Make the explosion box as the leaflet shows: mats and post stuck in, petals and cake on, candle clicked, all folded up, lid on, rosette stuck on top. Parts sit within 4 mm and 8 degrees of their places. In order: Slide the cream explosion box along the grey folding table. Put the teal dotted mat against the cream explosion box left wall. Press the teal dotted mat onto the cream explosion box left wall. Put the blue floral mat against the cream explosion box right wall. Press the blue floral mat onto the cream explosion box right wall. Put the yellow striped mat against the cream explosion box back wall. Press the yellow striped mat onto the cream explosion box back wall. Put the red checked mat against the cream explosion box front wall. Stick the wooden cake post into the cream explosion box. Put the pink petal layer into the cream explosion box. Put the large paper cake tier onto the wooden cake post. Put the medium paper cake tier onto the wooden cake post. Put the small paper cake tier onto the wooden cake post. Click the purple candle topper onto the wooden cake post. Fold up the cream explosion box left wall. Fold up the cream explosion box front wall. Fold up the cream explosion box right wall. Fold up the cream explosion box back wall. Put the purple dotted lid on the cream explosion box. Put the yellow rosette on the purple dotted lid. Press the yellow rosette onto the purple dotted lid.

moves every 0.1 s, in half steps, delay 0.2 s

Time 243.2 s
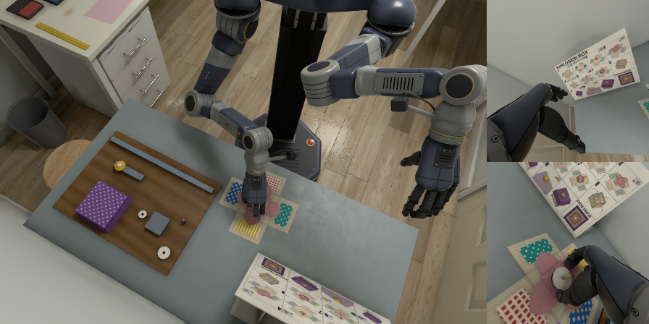C564 R515744334501600500497500400052t515514624i524580625m506581625r490540566l478539560e464722414 L591658314500600500513500599096t515512623i521394624m504394625r487393622l472396602e549650379

R458460478500508500500
R436470467502512501500
R421480457500514500500e473476488
R415486452500516500500e474476491
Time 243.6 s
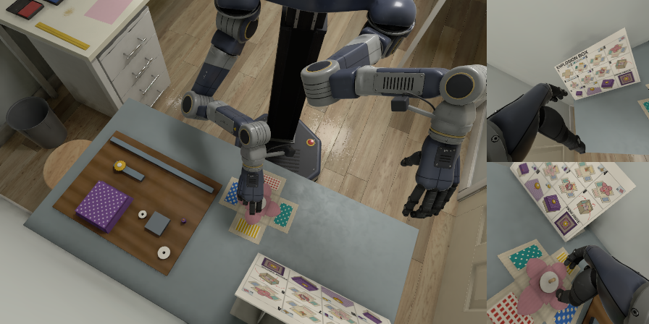C564 R510734332501600500494500400052t515513624i524580625m506580625r490540566l479539560e462718409 L591658314500600500513500599096t515512623i521394624m504394625r487393622l472396602e549650379

R412488452499516502500e478478492
R414492453499516502500e481478492
R414496453500516500500
R412496452500516500500
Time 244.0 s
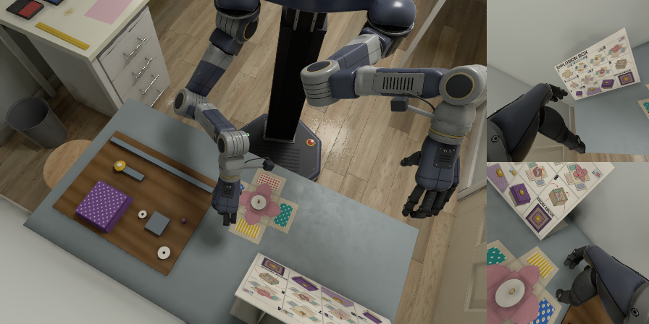C564 R491731321500600500483500402052t515513624i524580625m506580625r490540566l479539560e457713407 L591658314500600500513500599096t515512623i521394624m504394625r487393622l472396602e549650379

R412498452497516500500
R414500453497516500500
R417504453499516502500
R417506453499516502500e492466475
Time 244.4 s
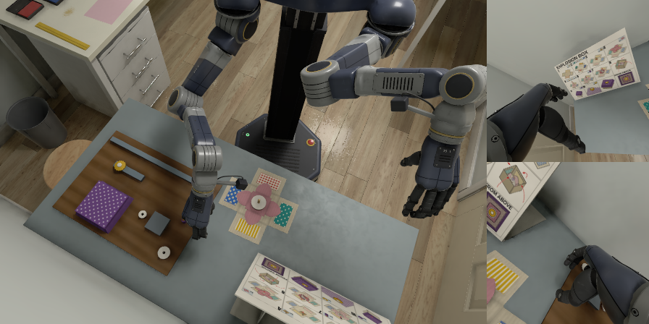C564 R472731311501600500471501404052t515513624i524580625m506580625r490540566l479539560e454708405 L591658314500600500513500599096t515512623i521394624m504394625r487393622l472396602e549650379

R417508453499516502500e493464474
R420512456499514502500e500466472
R430516462499512502500
R449518473499510502500
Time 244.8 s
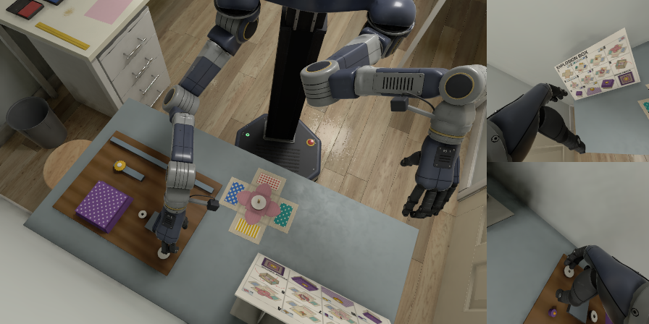C564 R452732300501600501459501409052t515513624i524580625m506580625r490540566l479539560e452701400 L591658314500600500513500599096t515512623i521394624m504394625r487393622l472396602e549650379

R472516484499506502500
R490508494
hold
hold
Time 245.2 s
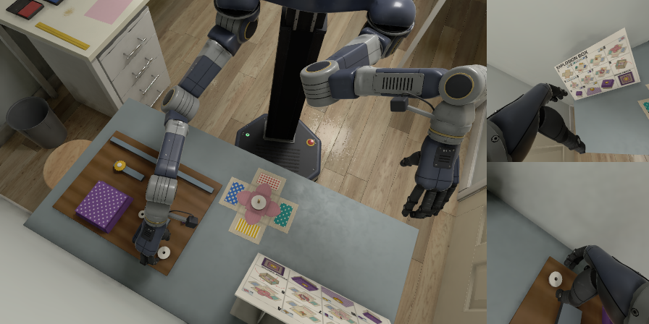C564 R440736293501600501453501412052t515513624i524580625m506580625r490540566l479539560e453696395 L590658314500600500513500599096t515512623i521394624m504394625r487393622l472396602e549650379

hold
hold
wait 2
R504498501
hold
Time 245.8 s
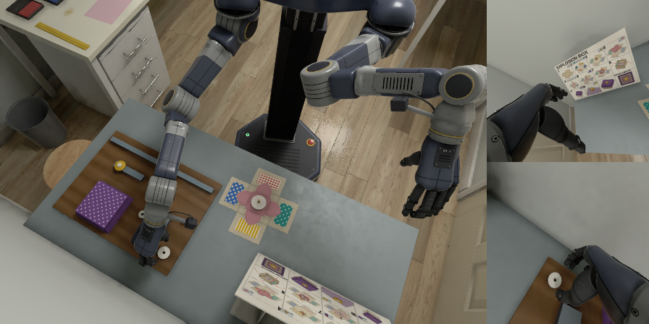C564 R440737293500600500453500412052t515513624i524580625m506580625r490540566l479539560e453696395 L591658314500600500513500599096t515512623i521394624m504394625r487393622l472396602e549650379

R503498503
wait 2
R503514503
R505530504499502502500
R506536502
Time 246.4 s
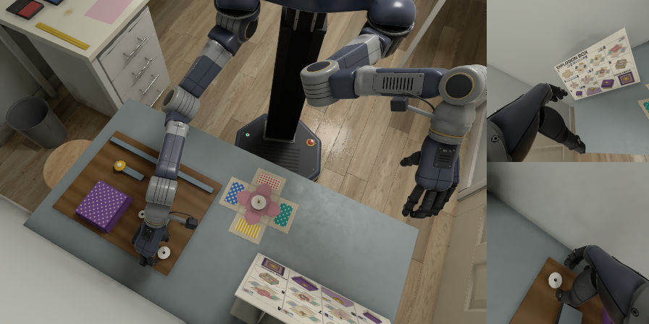C564 R440737293500600500453500412052t515513624i524580625m506580625r490540566l479539560e453696395 L591658314500600500513500599096t515512623i521394624m504394625r487393622l472396602e549650379

R504534501
R502530501
R500524503
R500512503
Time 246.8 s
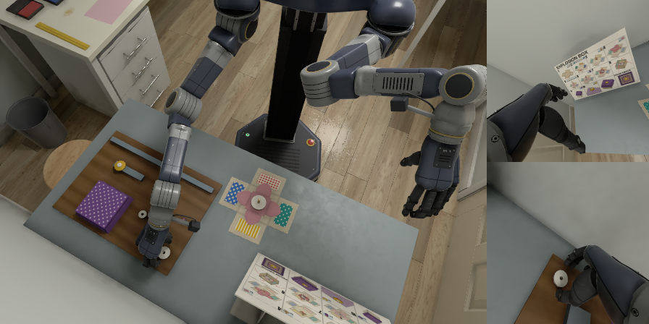C564 R441744293500600500452500412052t515513624i524580625m506580625r490540566l479539560e455699395 L591658314500600500513500599096t515512623i521394624m504394625r487393622l472396602e549650379

hold
R503498503
hold
Rt500505500i500496500m500496500
Rt500512500i500488500m500488500
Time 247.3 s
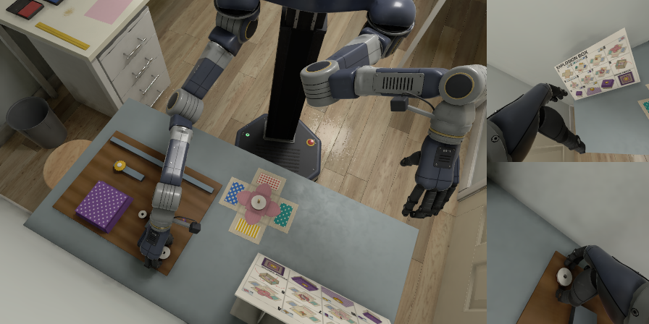C564 R441748293500600500452500412052t515513624i524580625m506580625r490540566l479539560e456700396 L591658314500600500513500599096t515512623i521394624m504394625r487393622l472396602e549650379

Rt500505500i500498500m500498500r500500499l500500499
Ri500499500m500498500r500500499l500501500
Rt500503500i500496500m500496500r500501500
Ri500495500m500495500r500500501
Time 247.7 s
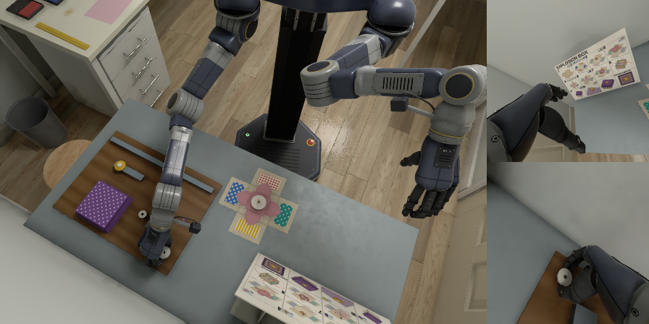C564 R441748293500600500452500412038t515521624i524574625m506574625r490540566l479539559e456700396 L591658314500600500513500599096t515512623i521394624m504394625r487393622l472396602e549650379

Ri500495500m500495500
Rt500503499i500499499m500499499
Rt501509498i499497499m500497498r500500497l500500498
Rt501514497i499495499m500495498
